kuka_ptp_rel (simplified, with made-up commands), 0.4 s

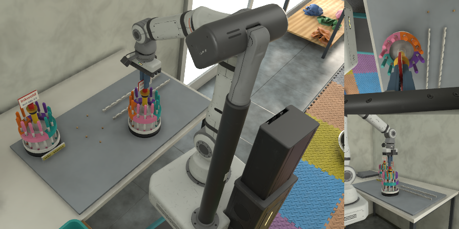R joints -6 -5 125 0 60 -94, 399 35 238, 0 0 -100, 98 18 0, 4. Torso joints 402. Base. Camera -361 610 1033, 51 -49 -70, -64 -76 6

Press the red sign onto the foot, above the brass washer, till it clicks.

PTP_REL {A1 0.03, A2 -0.06, A3 0.10, A4 0.05, A5 -0.16, A6 -0.06}
GRIP(16.1)
